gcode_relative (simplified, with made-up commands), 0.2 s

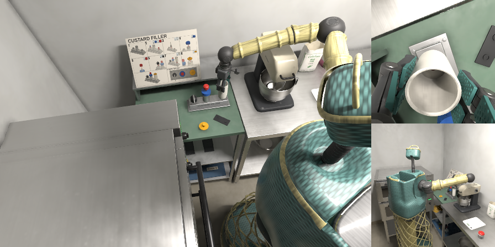R 739 -200 159, 0 1 -100, -42 91 0, 57. Base. Camera 18 475 1213, 49 -26 -83, -57 -82 -8

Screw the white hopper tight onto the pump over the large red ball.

G91 G1 X-0.1 Y-0.1 Z0.7 A0.4 B0.2 C-18.2 S51.2
